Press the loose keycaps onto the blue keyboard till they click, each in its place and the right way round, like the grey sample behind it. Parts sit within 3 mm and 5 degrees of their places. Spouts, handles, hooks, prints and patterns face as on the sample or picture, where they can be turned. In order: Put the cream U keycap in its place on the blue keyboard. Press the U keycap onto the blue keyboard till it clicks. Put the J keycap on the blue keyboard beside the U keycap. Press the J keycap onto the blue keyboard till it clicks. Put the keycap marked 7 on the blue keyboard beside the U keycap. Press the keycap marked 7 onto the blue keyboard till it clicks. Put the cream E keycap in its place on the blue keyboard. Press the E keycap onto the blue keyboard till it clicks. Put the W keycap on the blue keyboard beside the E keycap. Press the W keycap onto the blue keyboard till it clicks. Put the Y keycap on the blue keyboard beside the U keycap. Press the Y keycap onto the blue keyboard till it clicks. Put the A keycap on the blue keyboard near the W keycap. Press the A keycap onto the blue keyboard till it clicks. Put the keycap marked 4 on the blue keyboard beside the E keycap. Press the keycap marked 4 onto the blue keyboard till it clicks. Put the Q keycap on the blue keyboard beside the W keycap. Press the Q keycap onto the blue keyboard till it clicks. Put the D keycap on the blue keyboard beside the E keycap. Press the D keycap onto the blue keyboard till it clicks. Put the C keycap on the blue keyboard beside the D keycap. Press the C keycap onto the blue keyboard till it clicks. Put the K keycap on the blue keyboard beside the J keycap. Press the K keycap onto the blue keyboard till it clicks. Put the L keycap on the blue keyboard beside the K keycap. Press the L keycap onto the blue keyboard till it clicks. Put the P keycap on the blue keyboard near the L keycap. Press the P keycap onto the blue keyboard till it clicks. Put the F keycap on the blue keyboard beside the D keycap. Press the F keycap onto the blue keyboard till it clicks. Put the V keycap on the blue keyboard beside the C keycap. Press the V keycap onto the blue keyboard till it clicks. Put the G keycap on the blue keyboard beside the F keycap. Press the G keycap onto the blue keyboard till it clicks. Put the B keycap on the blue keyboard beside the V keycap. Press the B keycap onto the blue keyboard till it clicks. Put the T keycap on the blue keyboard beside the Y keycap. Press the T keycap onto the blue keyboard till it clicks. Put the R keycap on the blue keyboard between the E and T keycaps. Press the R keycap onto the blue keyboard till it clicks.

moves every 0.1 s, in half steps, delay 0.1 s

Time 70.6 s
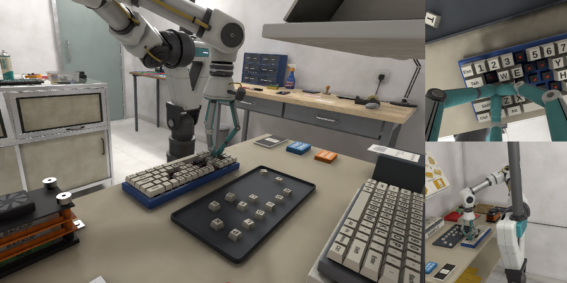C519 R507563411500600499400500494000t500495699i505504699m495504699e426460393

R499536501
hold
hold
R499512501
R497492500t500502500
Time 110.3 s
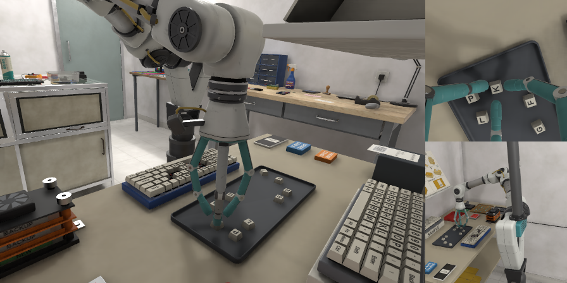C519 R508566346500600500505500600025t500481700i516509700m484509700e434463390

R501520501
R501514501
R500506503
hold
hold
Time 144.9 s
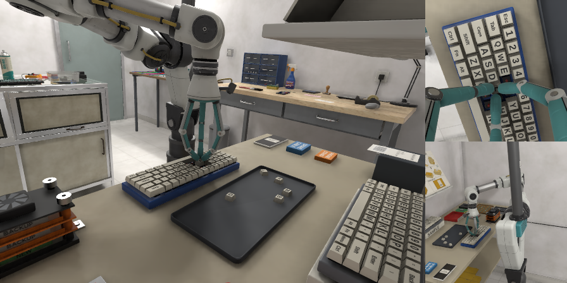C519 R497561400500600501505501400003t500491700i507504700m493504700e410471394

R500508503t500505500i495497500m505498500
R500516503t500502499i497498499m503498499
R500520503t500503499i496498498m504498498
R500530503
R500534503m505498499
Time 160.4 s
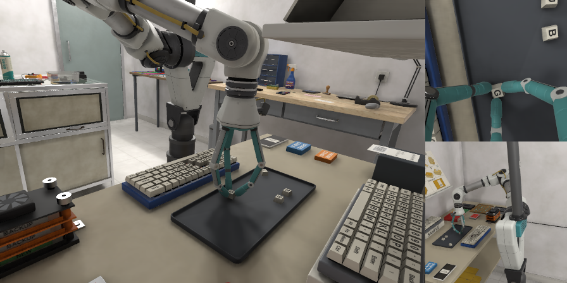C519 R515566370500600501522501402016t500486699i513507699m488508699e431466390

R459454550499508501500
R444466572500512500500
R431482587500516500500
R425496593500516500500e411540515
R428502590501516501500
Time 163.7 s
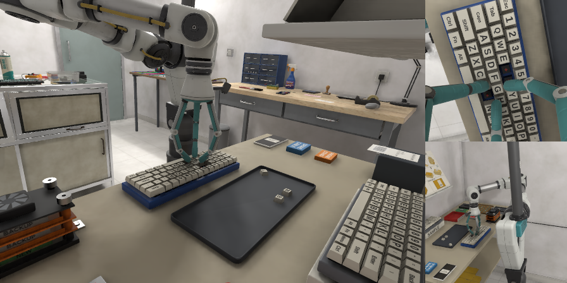C519 R494561397500600501506501400023t500482699i516509700m485509699e406475396

R504498496t500504500i496497500m504497500
R501500499t500504500i495498500m504498500
Rt500504500i495498500m504498500
R500500503t500504500i495498500m504498500
R500504503t500504500i496497500m504497500
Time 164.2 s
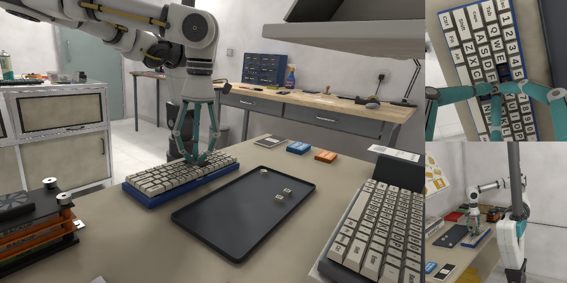C519 R494561397500600501506501400007t500490699i508505700m491505699e407474395

R501508504t500504500i496497500m504498500
R500514503t500504500i496497500m504498500
R500520503t500505500m504498500
R500528503t500501499i498499499m503499499
R500534503t500502499i497498499
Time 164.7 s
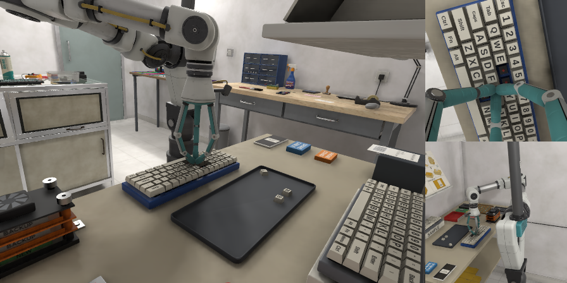C519 R494562397500600500506500400000t500494700i505503700m494503700e407474395

R500536503m504498499
hold
hold
hold
R499510501
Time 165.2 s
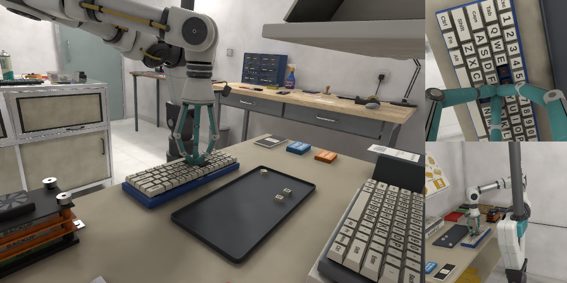C519 R494563397500600500506500400000t500494698i505504699m493504698e407474395

R499490501
R504484499500500500500t500497501i501499501m501500501
R511480498t500492500i507504500m494504500
R529476490497498497500t500488500i511506500m490506500e519482497
R549476480497498497500i510506500e539468492
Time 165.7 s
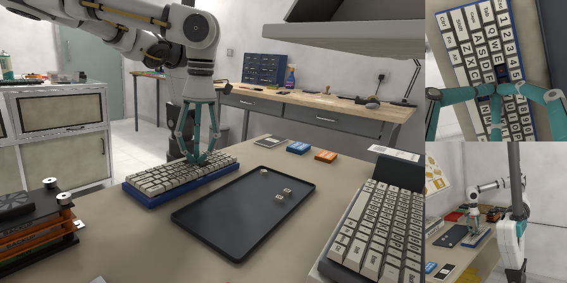C519 R496560396500600500507500400013t500486699i511506699m489506699e408472395

R575484464496496496500m495503500e566460486
R594488455496496496500
R609496447495494494500
R616498443493494493500
R618504442492494491500
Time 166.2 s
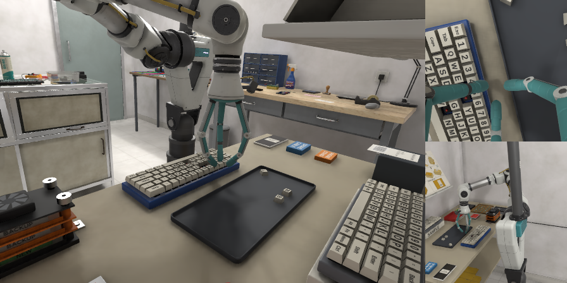C519 R517559384503600497510497401025t500481699i517510700m484509699e427462392

R618510442492494491500
R610520446493494493500
R602526451495494494500e593514489
R581528462495494494500e574522490
R559526473e551524491
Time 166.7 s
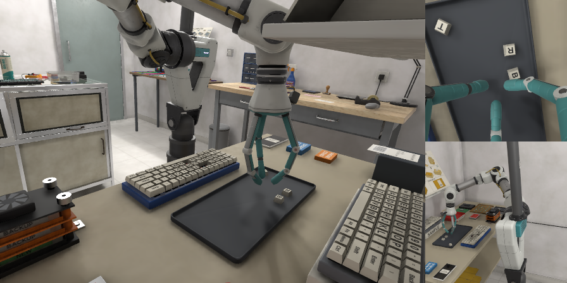C519 R538563373507600494514493401025t500481699i517510700m484509699e449461390

R535520485
R516512494497498497500
hold
R500500503
hold
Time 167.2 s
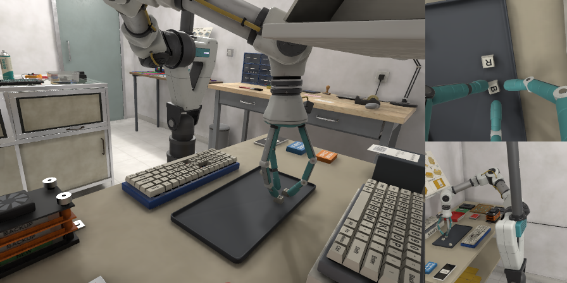C519 R542566370509599492515491402025t500481699i517510700m484509699e453463389

hold
hold
R497510506
R497518508499500499500
R497524508
R498516504
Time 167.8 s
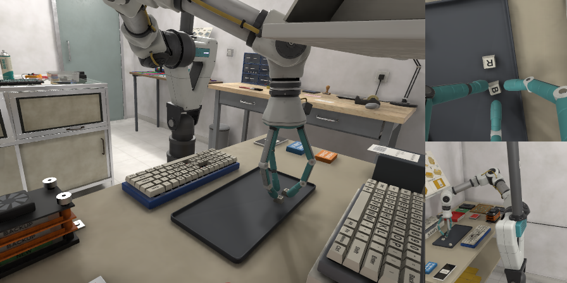C519 R542568371509599492515491402025t500481699i517510700m484509699e453463389

R500508503
R500502503
hold
Rt500502500i497499500m502499500
Rt500504500i495497500m504498500
Rt500504500
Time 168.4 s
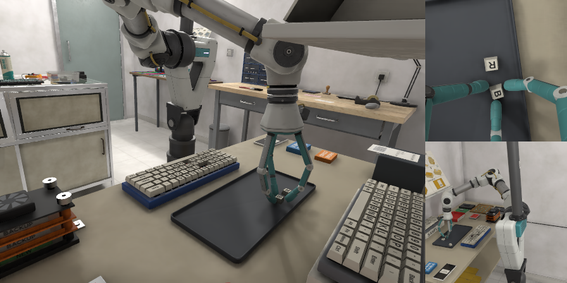C519 R542570371510599492515490402020t500483699i514508700m486508699e453464389

Rt500504500i496497500m504498500
Rt500501500i498499500m501499500
Ri498499499
R500496503m501499499
R500492503
R500484503
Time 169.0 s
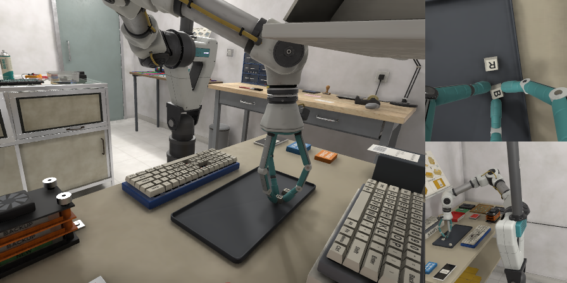C519 R542570371510599492515490402017t500485700i512507700m487508699e453464389

R498470504
R496456504
R485448511
R471446516501502501500
R449456527503504503500
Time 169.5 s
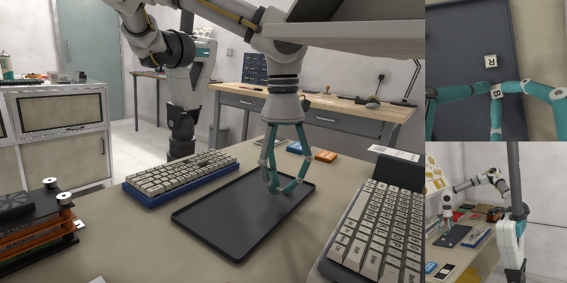C519 R540562372510599492515490402017t500485700i512507700m487508699e449461390

R430468536504504504500
R410484547504504504500e415510501
R395492554505506506500
R387496560507506507500
R382498561507506507500
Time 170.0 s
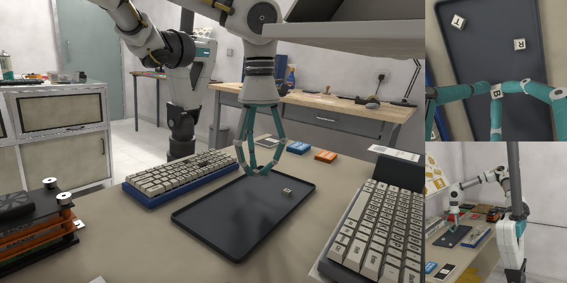C519 R524558380507600494512493401017t500485700i512507700m487508699e431461391

R382500561507506507500i499499500
R384502559507508507500
R390506557505508509500e394572515
R400508553505506509500e406582515
R419508544504506507500e421580515
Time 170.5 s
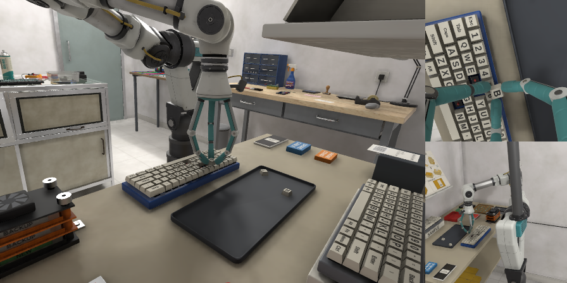C519 R500559393503600498507498400017t500485700i513507700m487508699e408473395

R437508535e438566515
R462504524
R478502514503502503500
Rm501500500
hold
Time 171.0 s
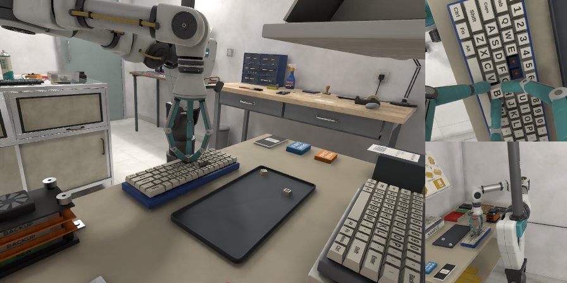C519 R489561399500600500505500400017t500485700i513507700m487508699e400481397

R500498503
hold
hold
R501502504
R501506504500502500500
R501508504
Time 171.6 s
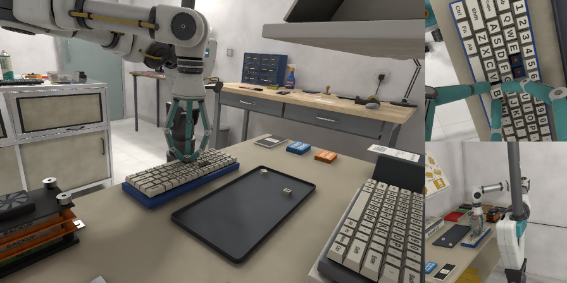C519 R489561399500600501504501400017t500485700i513507700m487508699e401481397

R501504501499502499500
Ri499500500m501500500
R500498503t500499500i501500500m499500500
Rt500498500i501501500m499501500
Rt500497500i502501500m498501500
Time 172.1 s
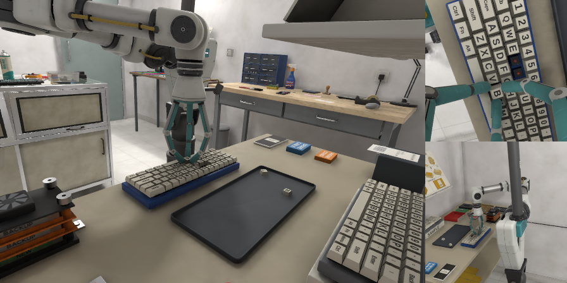C519 R489562399500600500503500400018t500484700i513508700m486508700e400482397

Ri503502500m498501500
hold
hold
hold
R500494503
R500490503
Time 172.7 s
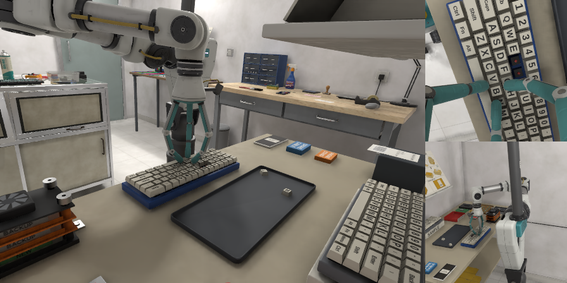C519 R489562399500600500503500400024t500482700i516509700m484509700e400482397

R500488503
hold
hold
hold
R503498500t500503500i496498500m502498500
R503498497t500505500i495497500m504497500
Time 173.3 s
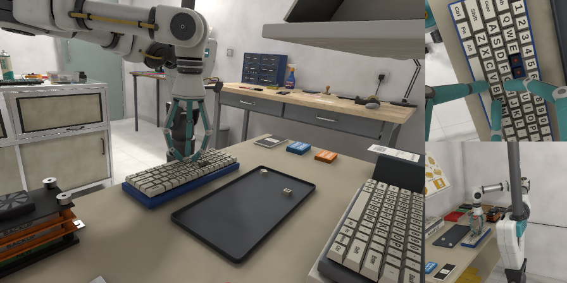C519 R489561399500600500503500400024t500482700i516509700m484509700e400481397

R501500499t500505500i495497500m504497500
R500500500t500505500i495497500m505498500
Rt500505500i495497500m505498500
R500500503t500505500i495497500m505498500
R500504503t500505500i495497499m504497500
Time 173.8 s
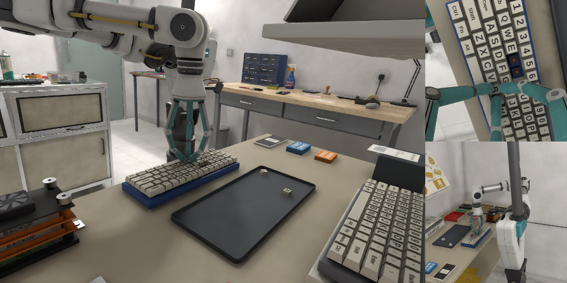C519 R489561398500600500503500400005t500491700i507504700m492505700e400481397

R500510503t500505500i495497499m504497500
R500516503t500505500m504497500
R500520503t500502499m502499499
R501528501t500502499m503498499
R500536500t500502499
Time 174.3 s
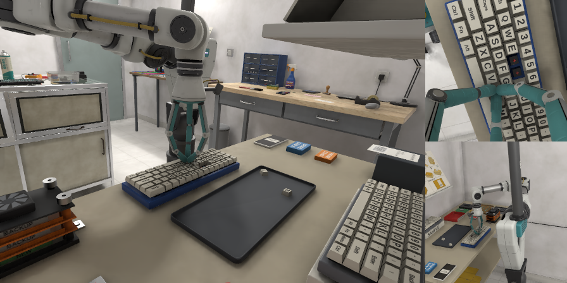C519 R489563398501600500503500400000t500494699i505503699m494503699e401481397

R500534503
hold
R500534500
hold
hold
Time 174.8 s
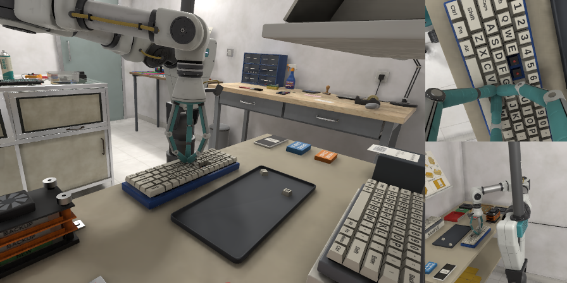C519 R489563398501600499503499400000t500495699i505504699m494504698e401481397

R499510501
R499490501501502501500i497497500
R501484501501504501500t500498500i500499500m500500501
R506480503500510500500t500492500i507503500m494504500
R514476506500522500500t500488500i511506500m490506500
R526478508500538500500
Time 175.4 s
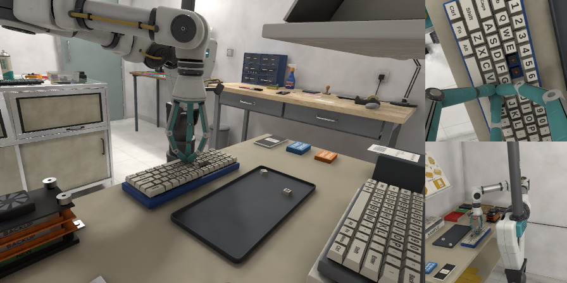C519 R489561398500600500500500400008t500489699i508505699m491505699e401479397

R541482509500556500500e540454491
R555490510500572500500m498501500
R566494513500582500500
R577498514500588500500
R586498514500590500500
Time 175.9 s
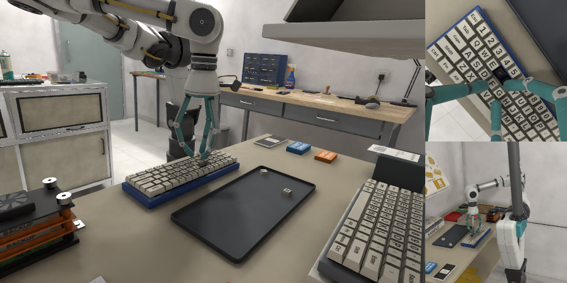C519 R499559399499600501456500410024t500481699i516509700m484509700e415465395

R590498513499590499500
R591498514499590499500e599452496
R591498514499590499500
R588498514500592497500
R590500513500592497500
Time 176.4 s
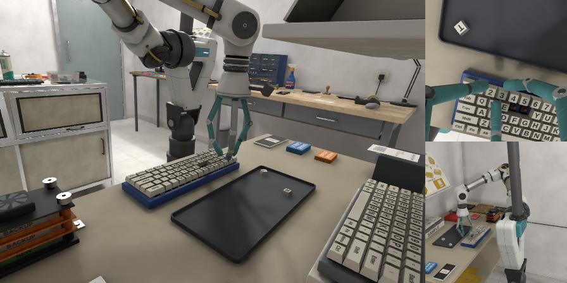C519 R518559401499600500410499456024t500481699i516509700m484509700e438453394

R584504513500592497500e592478509
R580512514499590499500e584500500
R570520512499588499500e571514495
R559526511499586499500e557530489
R544528506499576499500e546526491
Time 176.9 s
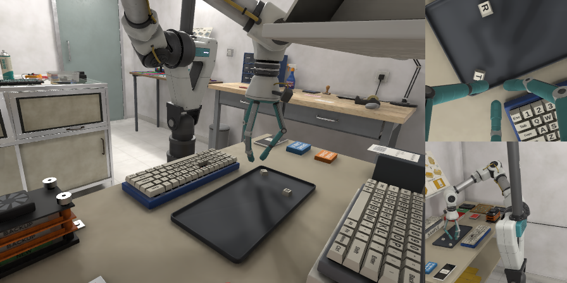C519 R537562403500600500403500526024t500481699i516509700m484509700e456451395

R529526506501564499500
R517520504501546499500
R507514505500530500500
hold
hold
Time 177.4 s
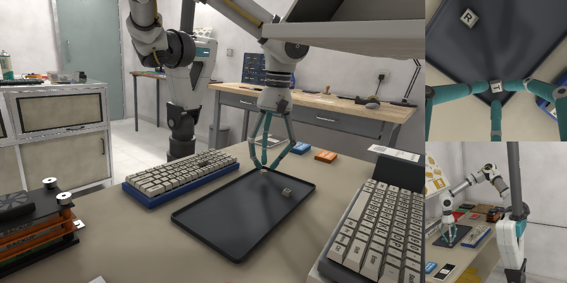C519 R541566403500600500417500555024t500481699i516509700m484509700e462453394

R500498503
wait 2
R499506501
R500514500
R500518500
R500516500t500503500i497498500m503498500
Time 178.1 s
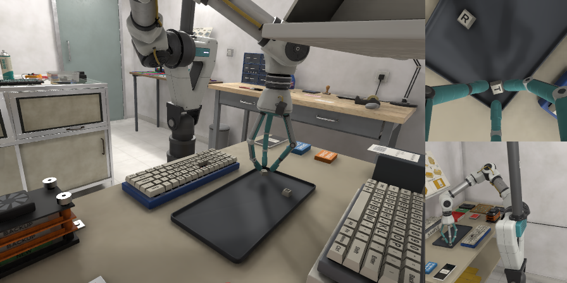C519 R541568403500600500417500556024t500481699i516509700m484509700e462454394

Rt500505500i495497500m505497500
Rt500505500
Rt500505500i495497500m505497500
Rt500501499i497499499m502499499
hold
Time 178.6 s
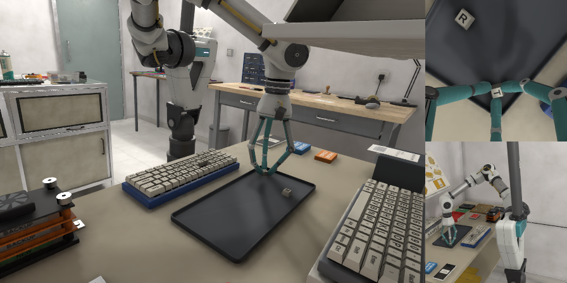C519 R541569403500600500417500556015t500486700i512507700m488507700e463454394

R500498503t500501499
R500494503i499499499
R500486503
R500470503
R498458504499496499500
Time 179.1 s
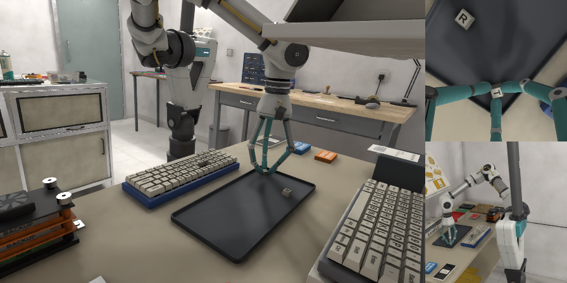C519 R541569403500600500417500556015t500486699i512507699m488507699e462453394

R494448503499486499500
R486448502500474500500
R476458497500454500500
R465470494501438501500e447516486
R452484492500422500500e437528481
